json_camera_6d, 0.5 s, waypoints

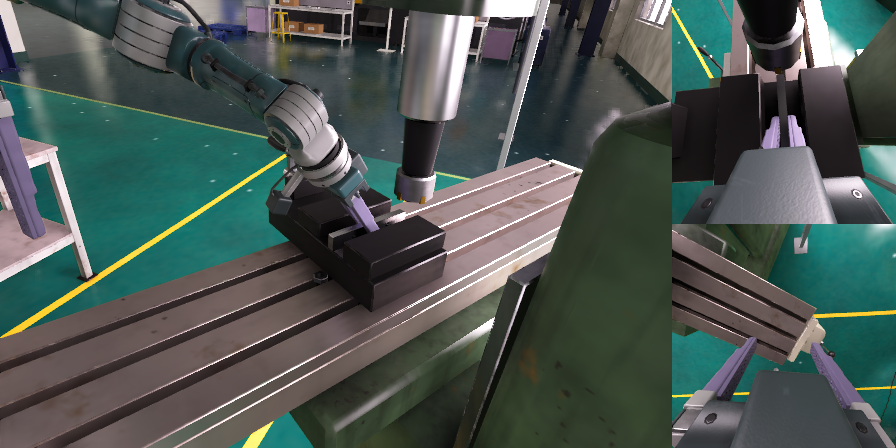R -271 17 307, -5 86 51, -53 41 -74, 80. L 49 3 653, 42 55 72, 60 44 -67, 11. Camera 1502, 5 -86 -51
{"right": {"position": [-0.271, 0.017, 0.307], "rotation": [0.849, 0.305, -0.431, -0.526, 0.411, -0.745], "gripper": 0.080}, "left": {"position": [0.049, 0.003, 0.653], "rotation": [0.687, -0.712, 0.146, 0.596, 0.437, -0.674], "gripper": 0.011}}

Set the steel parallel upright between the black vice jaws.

{"right": {"position": [-0.271, 0.017, 0.306], "rotation": [0.849, 0.306, -0.431, -0.526, 0.411, -0.744], "gripper": 0.080}, "left": {"position": [0.049, 0.003, 0.654], "rotation": [0.687, -0.712, 0.146, 0.596, 0.437, -0.674], "gripper": 0.026}}
